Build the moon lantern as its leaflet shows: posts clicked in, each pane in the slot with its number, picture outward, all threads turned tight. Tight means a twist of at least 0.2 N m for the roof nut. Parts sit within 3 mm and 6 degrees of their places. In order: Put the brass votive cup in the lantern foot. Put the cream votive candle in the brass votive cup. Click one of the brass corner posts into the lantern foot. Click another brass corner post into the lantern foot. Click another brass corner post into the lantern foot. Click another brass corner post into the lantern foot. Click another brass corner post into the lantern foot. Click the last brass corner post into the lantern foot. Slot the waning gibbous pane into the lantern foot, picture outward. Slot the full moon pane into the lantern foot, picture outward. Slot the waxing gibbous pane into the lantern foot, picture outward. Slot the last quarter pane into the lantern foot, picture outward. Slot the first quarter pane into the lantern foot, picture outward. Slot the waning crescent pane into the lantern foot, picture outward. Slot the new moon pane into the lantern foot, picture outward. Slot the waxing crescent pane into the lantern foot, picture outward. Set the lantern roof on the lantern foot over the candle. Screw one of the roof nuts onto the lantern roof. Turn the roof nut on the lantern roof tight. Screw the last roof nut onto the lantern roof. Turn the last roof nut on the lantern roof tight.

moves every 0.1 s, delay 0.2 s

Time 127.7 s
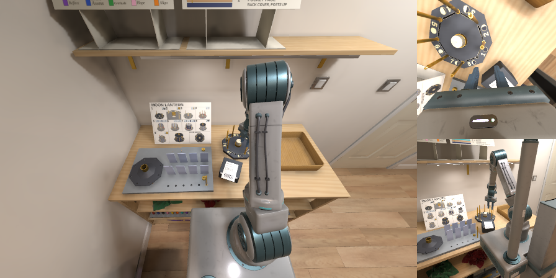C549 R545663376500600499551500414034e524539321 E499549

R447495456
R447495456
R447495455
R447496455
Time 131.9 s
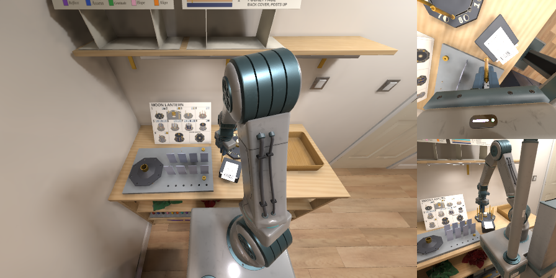C549 R520657363499600498551499414009e515533307 E499549

R539514544
R533524537
R524531528
R514533517
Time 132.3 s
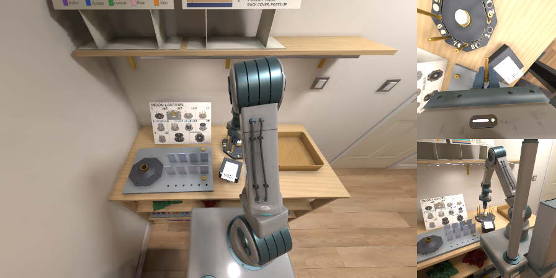C549 R537661382499600498551499414009e520542323 E499549

R506531508
R501524502
R500516500
R500507499
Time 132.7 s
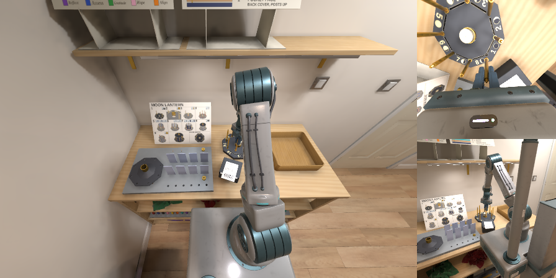C549 R542674388499600499551499414009e523550333 E499549

hold
hold
hold
R500500500
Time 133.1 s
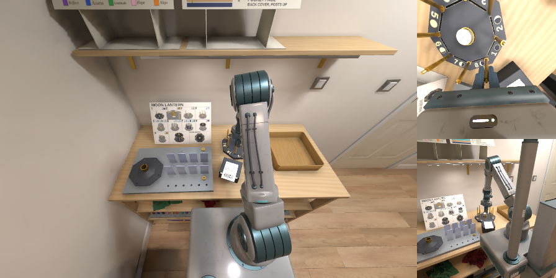C549 R542677388499600499551500414009e523551334 E499549

R500501500
R500503500
R500504500
R500505500
R501505500
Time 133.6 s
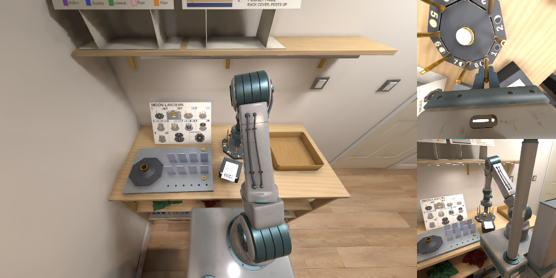C549 R542678388499600499551499414009e523552335 E499549

R501506500
R500506500
R500506500
R500505500
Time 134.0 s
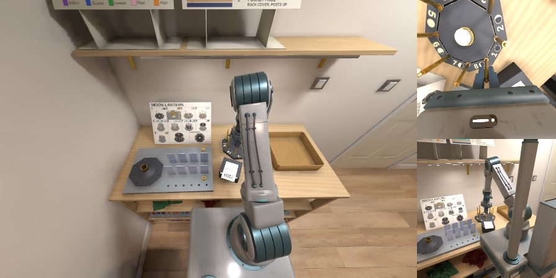C549 R542680388499600499551500414009e523553336 E499549

R500505500
R500505500
R500506500
R500506500
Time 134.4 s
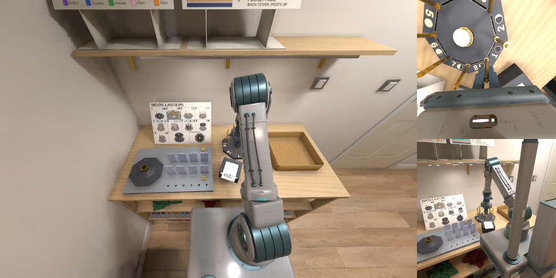C549 R542683388499600499551499414009e523554337 E499549

R500509500
R500511500
R500500501
R500500500
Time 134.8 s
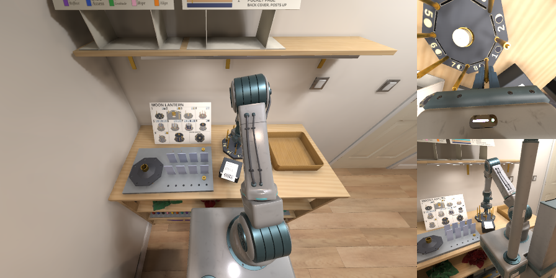C549 R543683388499600499551500414009e524555338 E499549

hold
hold
hold
hold
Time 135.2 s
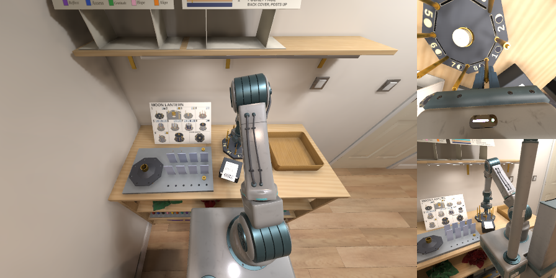C549 R543683388499600499551499414009e524554337 E499549

R500500500500500500517
hold
hold
hold
R500498499
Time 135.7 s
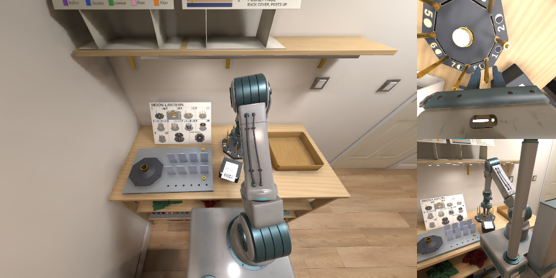C549 R543683388499600499551499414026e523554337 E499549

R499486499
R497472499
R487459494500502500500
R474456488500504500504
R458465482500507500500
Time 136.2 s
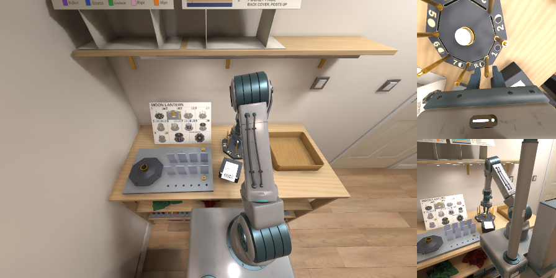C549 R542675387499600499550500414026e522549331 E499549

R446479477500509500500
R440489474500511500500
R439493473500511500500
R439495473500511500500
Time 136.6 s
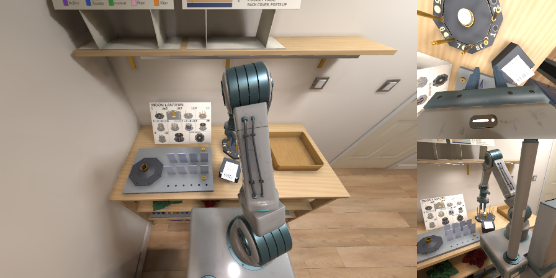C549 R523663380499600499541500409030e511540318 E499549

R439496474499511500500
R439496474499511500500
R439495473500511501500
R438495473500510501500
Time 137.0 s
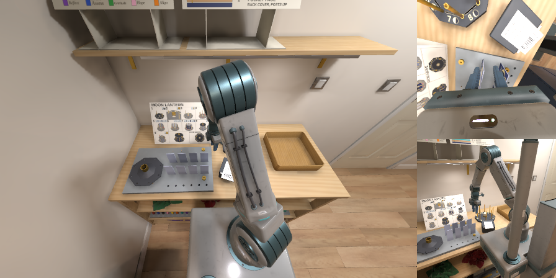C549 R499661370500600499526499403030e500538308 E499549

R439496473500510500500
R442501474500510500500
R446507476500510500500
R458517482500508500500
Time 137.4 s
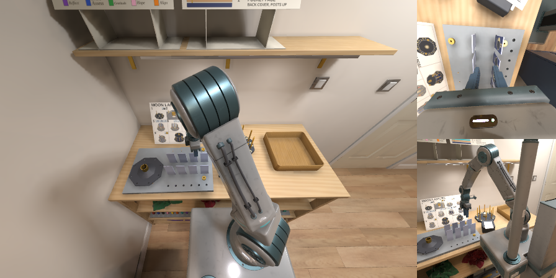C549 R473659359501600499511499401030e489538299 E499549

R470525487499505500500
R484527494
R494522498500501501500
R499513500
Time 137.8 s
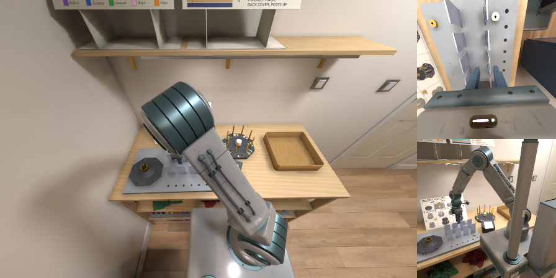C549 R458667353501600499501499400030e480544298 E499549

hold
R501500500
hold
hold
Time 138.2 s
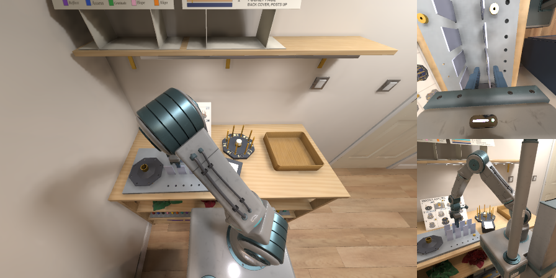C549 R457671353500600499501499400030e478545300 E499549

hold
R501510500
R502520501
R502526501
